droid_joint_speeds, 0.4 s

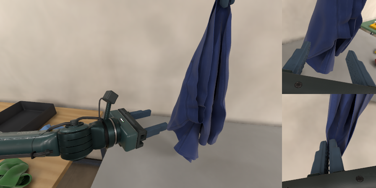R joints 150 12 -115 64 -74 92 22, 534 -131 874, 63 -25 -74, -16 88 -44, 4. L joints 69 54 -78 138 14 -37 67, 432 22 576, 65 -74 -17, -75 -66 1, 64. Torso joints 500. Base. Head 9 29. Camera 120 14 830, 87 13 -48, 15 -99 0

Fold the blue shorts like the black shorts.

[0.00, 0.00, 0.00, 0.00, 0.00, 0.00, 0.00, 0.94, 0.00, 0.00, 0.00, 0.00, 0.00, 0.00, 0.00, 0.42, 0.000, 0.000, 0.000, 0.000, 0.00, 0.00]
